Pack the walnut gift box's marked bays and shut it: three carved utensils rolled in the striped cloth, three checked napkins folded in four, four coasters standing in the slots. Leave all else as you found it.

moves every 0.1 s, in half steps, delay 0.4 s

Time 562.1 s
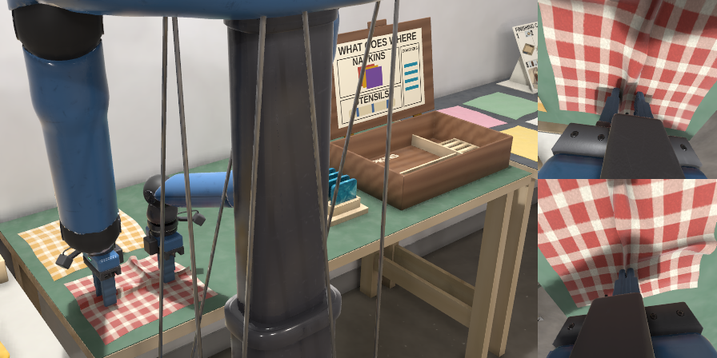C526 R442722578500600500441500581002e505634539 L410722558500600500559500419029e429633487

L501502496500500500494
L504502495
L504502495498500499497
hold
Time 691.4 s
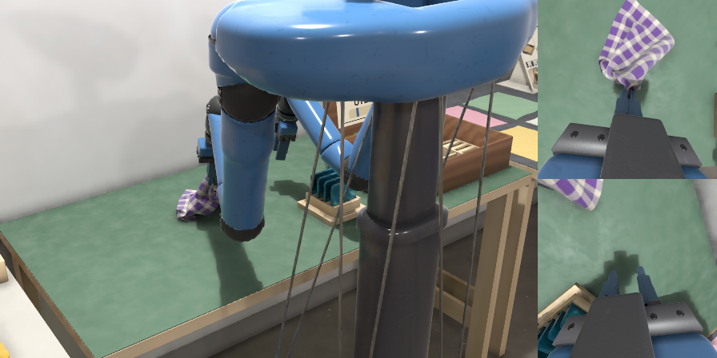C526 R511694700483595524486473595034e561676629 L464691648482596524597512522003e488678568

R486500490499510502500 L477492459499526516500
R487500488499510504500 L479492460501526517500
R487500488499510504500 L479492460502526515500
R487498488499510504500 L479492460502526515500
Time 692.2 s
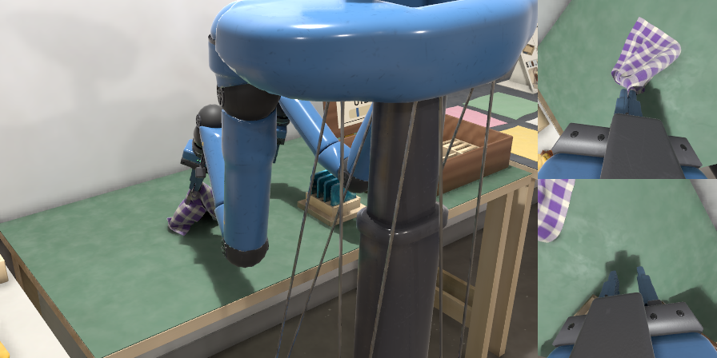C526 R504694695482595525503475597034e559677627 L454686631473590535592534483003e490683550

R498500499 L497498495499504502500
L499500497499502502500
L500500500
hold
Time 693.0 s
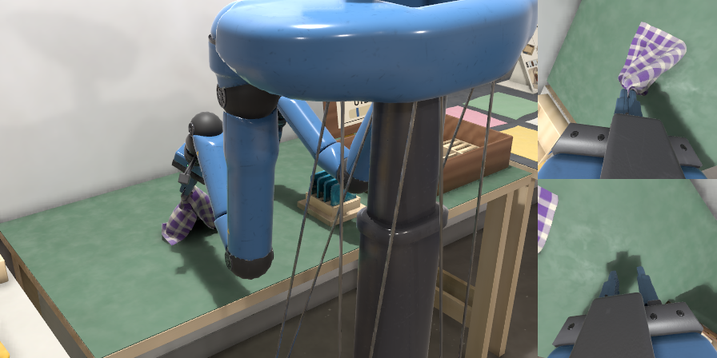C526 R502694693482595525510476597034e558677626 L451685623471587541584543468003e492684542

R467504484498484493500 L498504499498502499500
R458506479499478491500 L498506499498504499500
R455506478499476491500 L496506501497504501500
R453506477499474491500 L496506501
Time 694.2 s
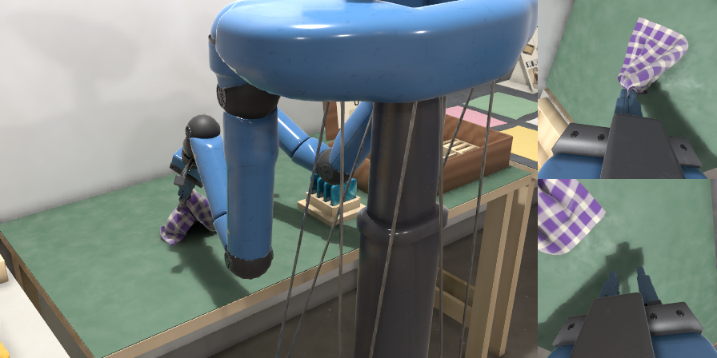C526 R480697682488598516468481593034e546671628 L449688623472588539582543463003e492684542

R463520478494474492506 L498506499498502499500
R463520476494474492500 L496506499498502499500
R465520477494474494500 L496506501497504501500
R469518480495476494500 L497506501
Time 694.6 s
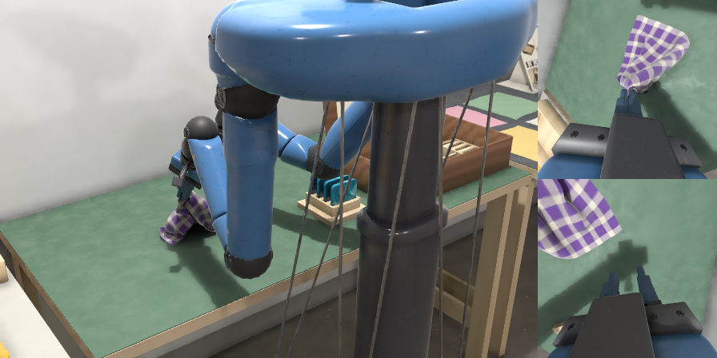C526 R471700677492599511449486585034e539668628 L448689623473588538581542460003e492684542

R472514483495480494500
R481510488497486497500 L500502500500502500500
R488506492498492499500
L499500497
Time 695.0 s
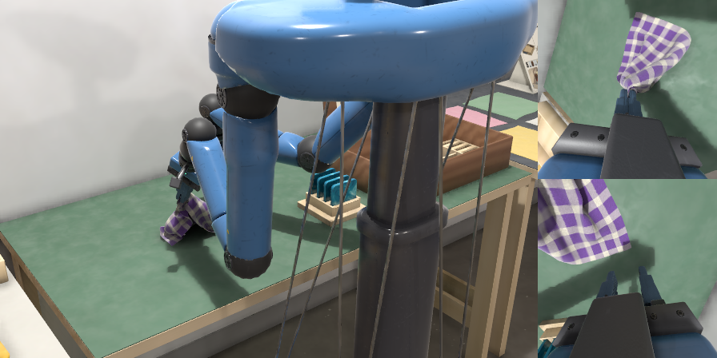C526 R463705672496600505432493573040e533664629 L448691623473589537581542458003e491684542

R498500499500498500500
R500500500 L500500500
hold
hold
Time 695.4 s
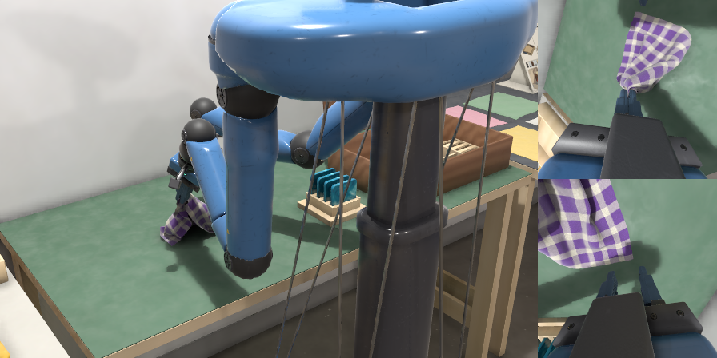C526 R459707670498600503426497567040e529660629 L448691623474589538580542457003e491684542

L500498500498500499500
hold
R501502498
R499504497
R498510493498498499500
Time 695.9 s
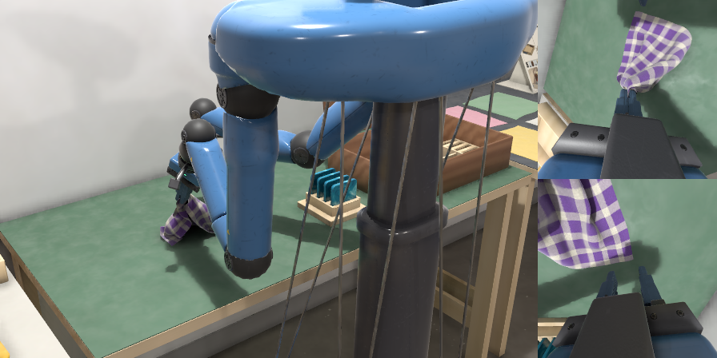C526 R459707670498600503425497566040e529660629 L447691623474589538580542457003e492684542

R497518489
R496526486499496497500
R495532482499494497500
R495532484498496499500
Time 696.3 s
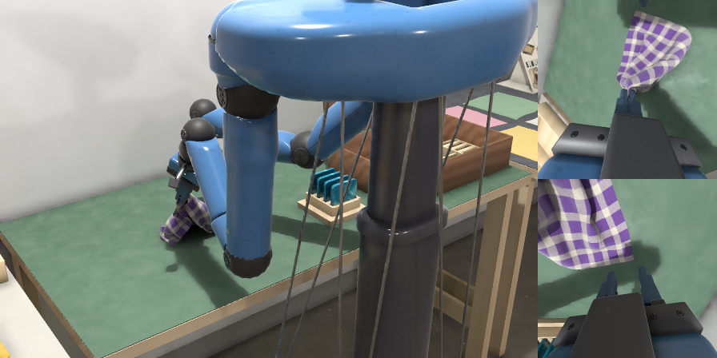C526 R458707670498600503425497566040e529660629 L447691623474589537580541457003e491684542

R496534484496496499500
R497532489
R497528495
R499522497
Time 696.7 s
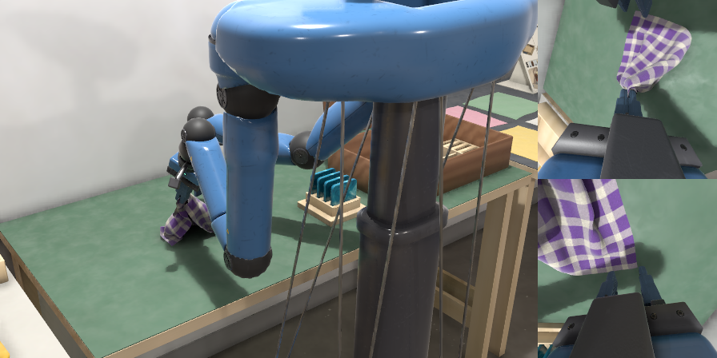C526 R457713667499600501423499564040e528660628 L447691623474589537580541457003e491684542

R501514498
R502508501
R502502501
hold
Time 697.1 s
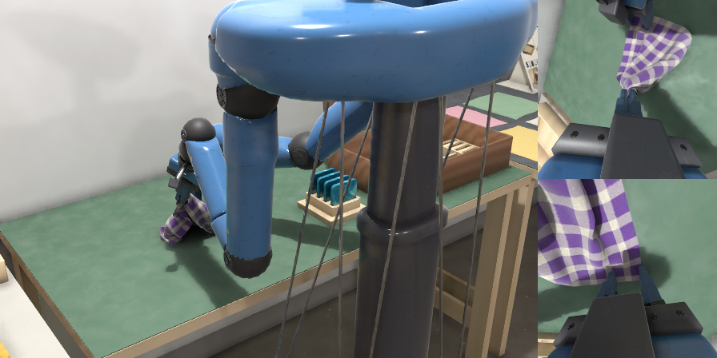C526 R457720664500600500422500563040e528660628 L447691623474589537580541457003e491684542

hold
R503502499500500500497 L500500500
R503502499500500500494
R503502499
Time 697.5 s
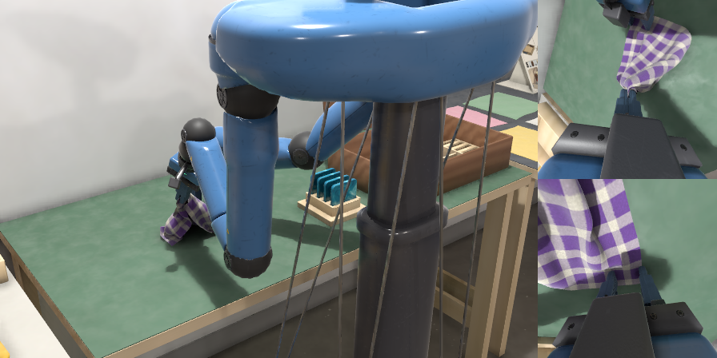C526 R457722664500600500422500563040e528660627 L447691623474589537580541457003e491684542

R503502497
R503502497500500500494
R503502497
R504502499500500500496
R504502499
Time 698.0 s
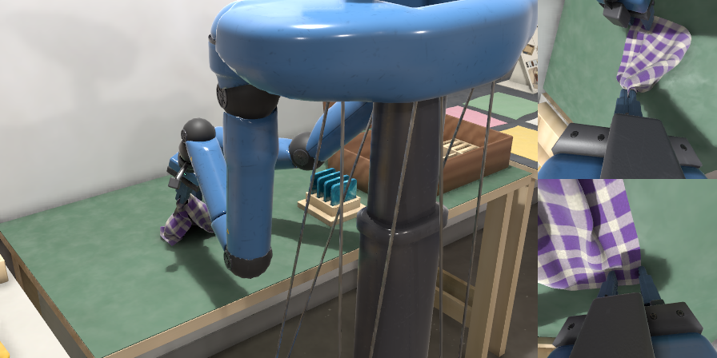C526 R457722664500600500422500563034e528661627 L447691623474589537580541457003e491684542

R503502499500500500495
R503502497
R503502497500500500496
hold
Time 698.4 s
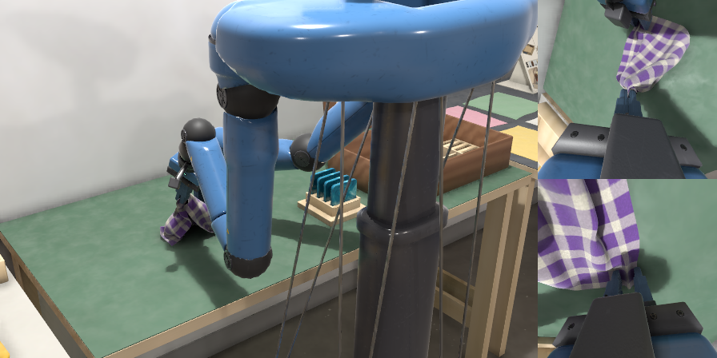C526 R457722664500600500422500563024e529661627 L447691623474589537580541457003e491684542

R503502499500500500495
R505502497
R505502497500500500497
hold
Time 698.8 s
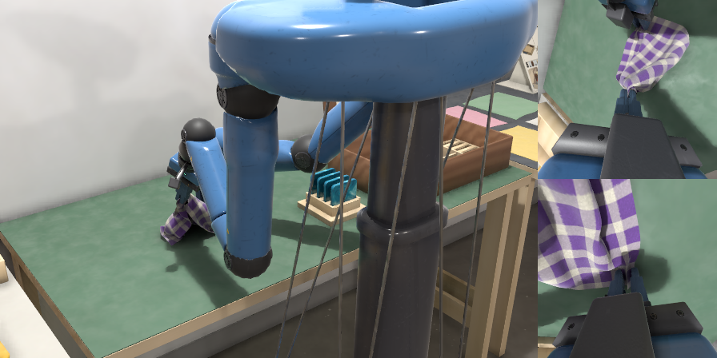C526 R458722663500600500422500563015e529662626 L447691623474589537580541457003e491684542

R503502499498500499497
hold
hold
hold
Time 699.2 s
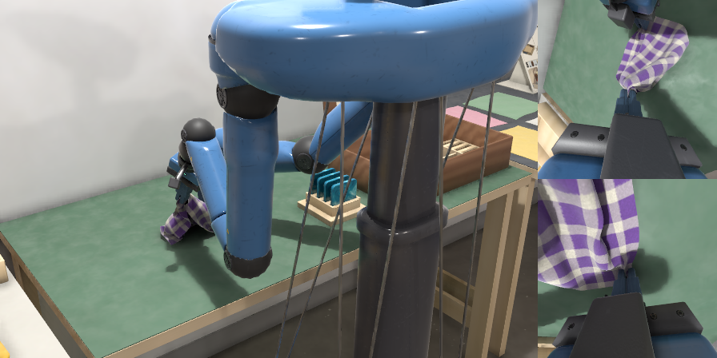C526 R459722663500600500422500563005e530663626 L447691623474589537580541457003e491684542

hold
R500502500501500498504 L504502499
L509504497
R500502500500500500500 L517508493
L524512489
L531514487
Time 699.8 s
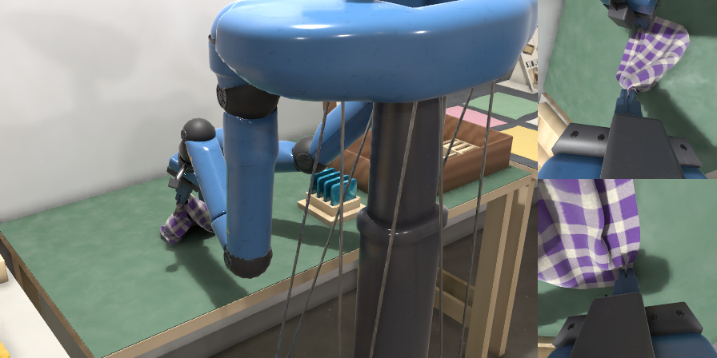C526 R459722663500600500422500563002e530663626 L447691623474589537580541457003e491684542

L536516486
L536518484
L536518484
L536518486
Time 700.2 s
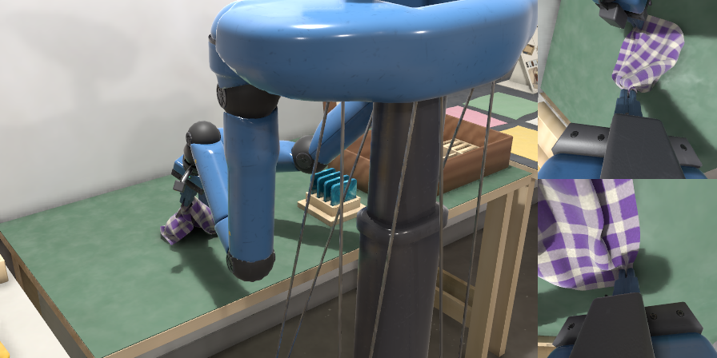C526 R459722663500600500422500562002e530662626 L451693622474589537580541457003e493684539

L534520485
L532524485
L531528489
L529530488
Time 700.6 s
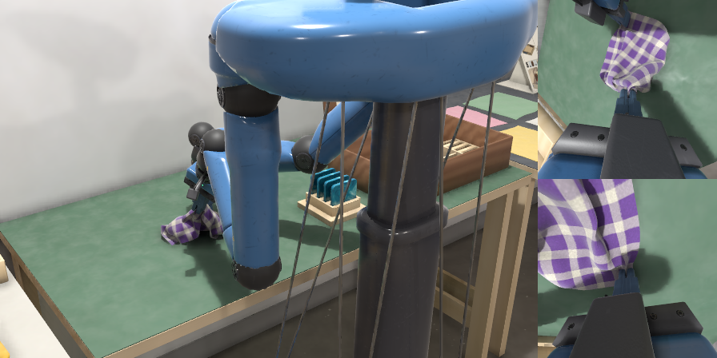C526 R459722663500600500422500562002e530662626 L459697618474589537580541457003e496684531

L529530488
L529528488
L529528488
L527526487
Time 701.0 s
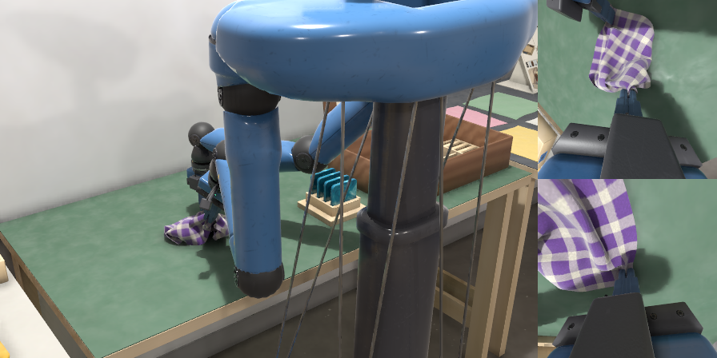C526 R459722663500600500422500562002e530662626 L466702615474589537580541457003e497683523

L522522490
L514516494
L509510497
hold
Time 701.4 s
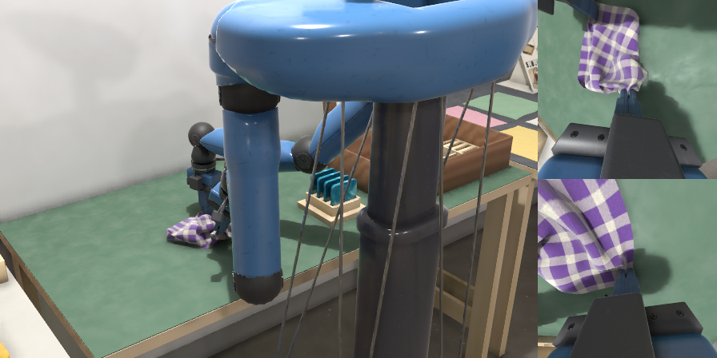C526 R459722663500600500422500562002e530662626 L473708612474589537580541457003e496681515

hold
hold
L500498500500500500521
hold
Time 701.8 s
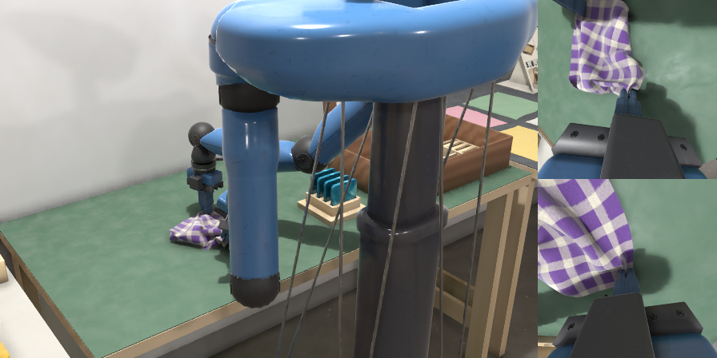C526 R459722663500600500422500562002e530662626 L476712611474589537580541457003e495681512

L501498498
L503496499
L503492497
L503490497
L504488495
L504484495
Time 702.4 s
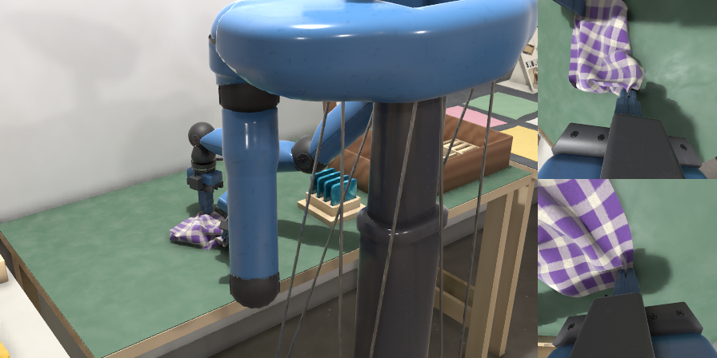C526 R459722663500600500422500562002e530662626 L476712610474589537580541457007e495680512

L502482494
L502482494
L498476493
L492468493500500500503
